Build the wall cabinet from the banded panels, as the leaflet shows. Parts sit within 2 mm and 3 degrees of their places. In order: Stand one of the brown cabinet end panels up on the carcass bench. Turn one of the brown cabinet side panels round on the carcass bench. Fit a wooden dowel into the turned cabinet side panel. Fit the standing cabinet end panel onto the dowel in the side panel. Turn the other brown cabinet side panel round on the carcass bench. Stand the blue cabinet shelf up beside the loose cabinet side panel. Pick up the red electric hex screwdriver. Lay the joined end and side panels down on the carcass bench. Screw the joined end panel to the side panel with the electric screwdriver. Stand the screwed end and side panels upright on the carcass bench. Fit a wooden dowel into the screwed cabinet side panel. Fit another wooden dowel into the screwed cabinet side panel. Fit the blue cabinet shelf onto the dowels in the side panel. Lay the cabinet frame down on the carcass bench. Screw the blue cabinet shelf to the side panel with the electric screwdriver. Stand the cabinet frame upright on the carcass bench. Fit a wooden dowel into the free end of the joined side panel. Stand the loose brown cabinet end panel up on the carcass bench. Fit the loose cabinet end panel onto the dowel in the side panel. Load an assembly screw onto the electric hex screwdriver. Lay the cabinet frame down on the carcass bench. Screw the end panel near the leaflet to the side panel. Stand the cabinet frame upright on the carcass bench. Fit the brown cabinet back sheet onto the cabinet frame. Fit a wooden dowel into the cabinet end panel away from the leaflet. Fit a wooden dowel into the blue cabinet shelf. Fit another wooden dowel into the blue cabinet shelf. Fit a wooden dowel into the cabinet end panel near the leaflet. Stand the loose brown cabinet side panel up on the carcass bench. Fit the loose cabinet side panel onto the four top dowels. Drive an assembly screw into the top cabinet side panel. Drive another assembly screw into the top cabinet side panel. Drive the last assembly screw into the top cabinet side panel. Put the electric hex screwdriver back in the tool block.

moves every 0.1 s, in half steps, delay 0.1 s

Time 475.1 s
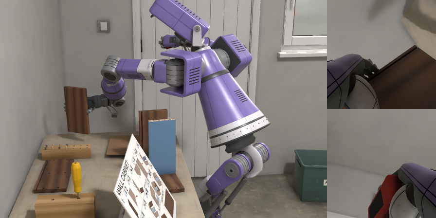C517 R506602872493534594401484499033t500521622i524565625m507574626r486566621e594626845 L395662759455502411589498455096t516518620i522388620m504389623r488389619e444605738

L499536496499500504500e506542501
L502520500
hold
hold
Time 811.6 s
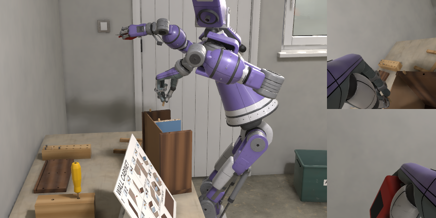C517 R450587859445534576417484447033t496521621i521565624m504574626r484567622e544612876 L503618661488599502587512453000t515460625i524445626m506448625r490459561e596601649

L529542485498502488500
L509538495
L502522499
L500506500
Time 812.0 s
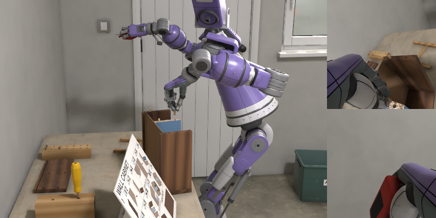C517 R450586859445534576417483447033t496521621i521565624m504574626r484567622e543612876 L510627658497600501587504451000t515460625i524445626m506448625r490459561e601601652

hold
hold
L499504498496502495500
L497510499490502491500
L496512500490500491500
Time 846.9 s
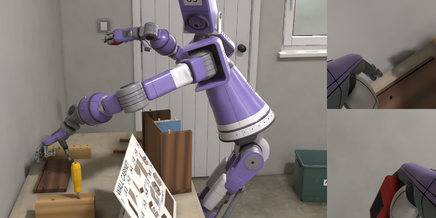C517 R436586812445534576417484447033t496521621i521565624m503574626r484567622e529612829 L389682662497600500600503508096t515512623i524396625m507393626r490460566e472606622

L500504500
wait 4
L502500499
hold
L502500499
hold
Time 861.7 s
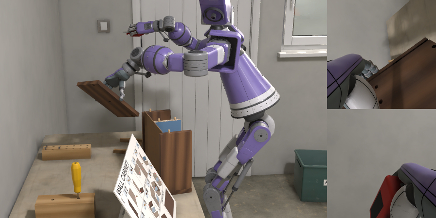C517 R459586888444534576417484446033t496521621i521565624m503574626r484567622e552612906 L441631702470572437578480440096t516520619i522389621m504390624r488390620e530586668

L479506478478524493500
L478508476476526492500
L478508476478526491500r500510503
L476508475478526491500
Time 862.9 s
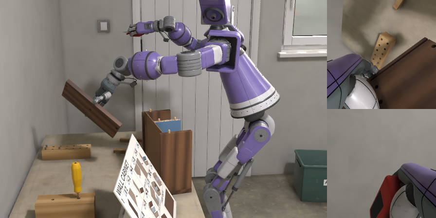C517 R459586888444534576417484446033t496521621i521565624m503574626r484567622e552612906 L425636685441544432528433432096t516520619i521389621m504390624r488390621e524587671

L478506474476526492500
L477506472476526492500
L479508472478526491500
L479508472475528490500
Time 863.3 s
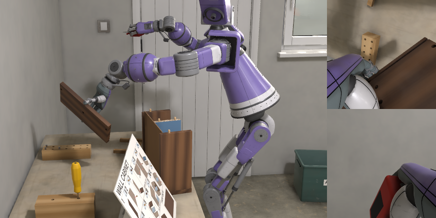C517 R459586888444534576417484446033t496521621i521565624m503574626r484567622e552612906 L419638679431537438510420441096t515520619i521389621m504390624r488390621e521587673

L478506474476528492500e486496509
L478506476476526492500i500517504r501511503e486492509
L480506482476526492500
L483502495476528494500
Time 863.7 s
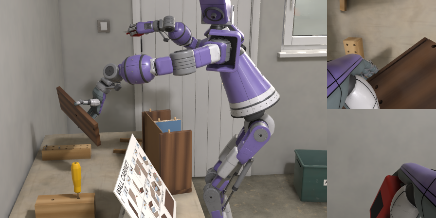C517 R459587888444534576417484446033t496521621i521565624m503574626r484567622e552612906 L414640674421531447493410457096t515520619i521389621m504390624r488391621e518586675

Rt514548480m501482495r502494498 L484492510480530497500
L491490533481530501500
L496486553482532502500
L501478572484534504500
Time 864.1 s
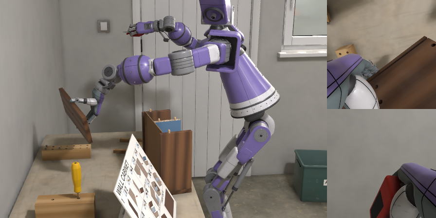C517 R459586888444534576417484446033t496522621i521565624m504574626r484567622e552612906 L410639679411525462484405474096t515521619i521389621m504390624r488391621e517586676

L504472586488532507500
L507470593488534509500
L507474589488532507500
L503484554493518505500
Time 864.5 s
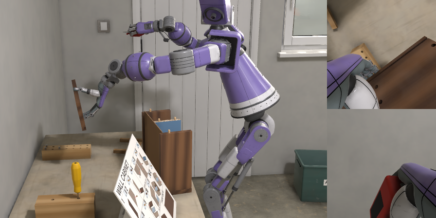C517 R459586888444534576417484446033t496522621i521565624m504574627r484567622e552612906 L411633699403518484484402489096t515521619i521389621m504390624r488390621e517586675

L500494517499506503500
hold
hold
L502498499
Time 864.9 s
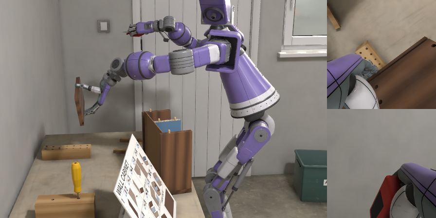C517 R459586888444534576417484446033t496522621i521565624m504574627r484567622e552612906 L411632703402516489485402492096t515520619i521389621m504390624r488390621e517586676

hold
L502492523496508501500t497484504e493490505
L504480563492522503500
L504472592489532506500
L506472596488532507500
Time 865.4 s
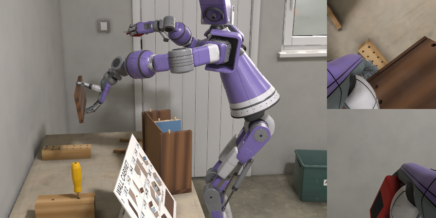C517 R459586888444534576417484446033t496522621i521565624m504574627r484567622e552612906 L411630710401515497485401496096t515520619i521389621m504390624r488390621e516584676

L504470597486534507500
L502472593484534508500
L503480582482530509500
L502490570478526510500e474488522
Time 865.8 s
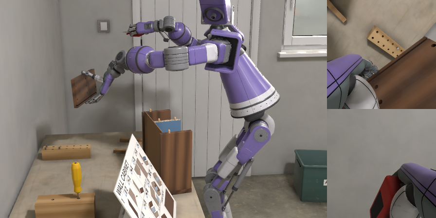C517 R459586888444534576417484446033t496522621i521565624m504574627r484567622e552612906 L412624732403511520491401510096t515520619i521389621m504390624r488390621e511583680

L502500551473520512500
L500510530471514513500
L499518515469508516500
L498526505468504516500
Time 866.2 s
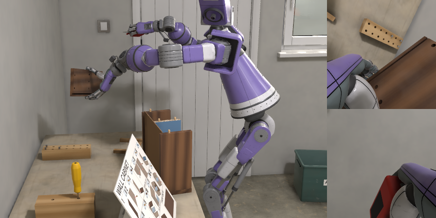C517 R459586888444534576417484446033t496522621i521565624m504574627r484567622e552612906 L412623744406508534503405530096t515520619i521389621m504390624r488390621e506582685

L498528501467502514500
L497526499467502514500
L497526499467502514500t498484504i501517505r500511503
L499528498467502514500
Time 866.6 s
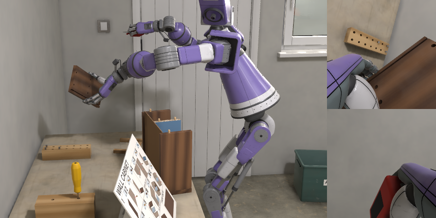C517 R459586888444534576417484446033t496522621i521565624m504574627r484567622e552612906 L412629745406505534515416553096t515521619i521389621m504390624r488390621e502585689

L499526498467502514500
L497526499468502516500
L497528499468502516500
L497526499467502514500
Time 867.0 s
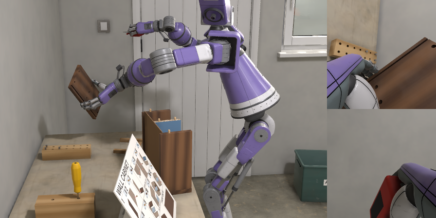C517 R459586888444534576417484446033t496522621i521565624m504574627r484567622e552612906 L411636745406503535524435572096t515520619i521389621m504390624r487390621e498589693

L497526499467502514500
L497526499467502514500e483516530
L500528500467502514500
L498526501468502516500e491532522
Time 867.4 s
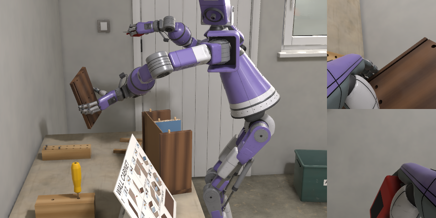C517 R459586888444534576417484446033t496522621i521565624m504574627r484567622e552612906 L410642745407502536532459585096t515520619i521389621m504390624r487390621e495593699

L497530499467502514500e494542519
L499526496467502514500
L499534498471502513500e496540523
L497548499476502511500e502554523
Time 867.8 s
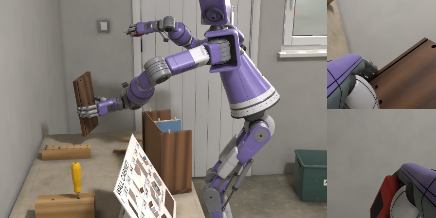C517 R459587888444534576417484446033t496522621i521565624m504574627r484567622e552612906 L410648744407501538537486592096t515521619i521389621m504390624r487390621e493601704

L500554500486502507500
L502546499
L502530499
hold
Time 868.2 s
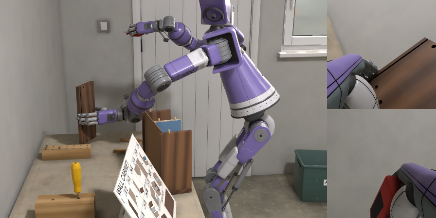C517 R459586888444534576417484446033t496522621i521565624m504574627r484567622e552612906 L409659744408500539539499592096t515521619i521389621m504390624r487391621e493611708

hold
Lt499484504i500518505m499511501r501511503
hold
L500500500498498501500
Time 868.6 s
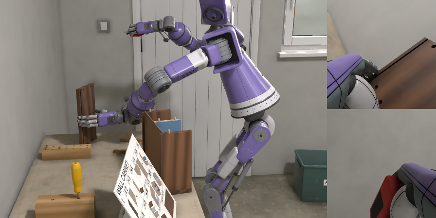C517 R459586888444534576417484446033t496522621i521565624m504574627r484567622e552612906 L410661744408500539539499592096t515521619i521389621m503390624r487391621e493612709

L499506498497500499500
L499510498497500499500
L501510497
L503506501
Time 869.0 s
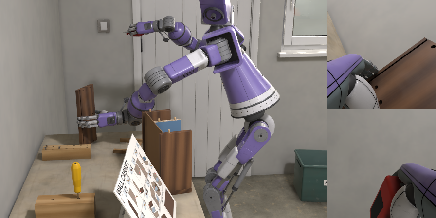C517 R459586888444534576417484446033t496522621i521565624m504574627r484567622e552612906 L409662744408501538538500592096t515521619i521389621m503390624r487391621e493612710

hold
L500500500
hold
Lt497484504m501510502
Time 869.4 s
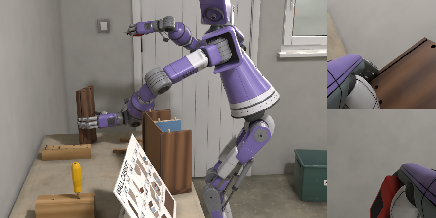C517 R459586888444534576417484446033t496522621i521565624m504574627r484567622e552612906 L409663744408501538538501592096t516521619i521389621m503390624r487391621e493613710

hold
L500502500498502501500
Rt516548481m500482494 L500504500
L502504499
L502504499
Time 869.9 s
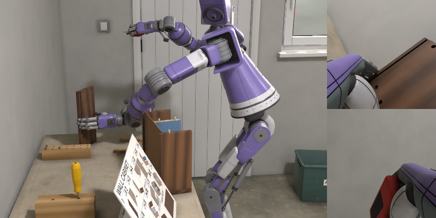C517 R459586888444534576417484446033t496522621i521565624m504574626r484567622e552612906 L409664744408501539539501592096t515521619i521389621m504390625r487391621e493614711

L502506499
L500498500
hold
L499498498
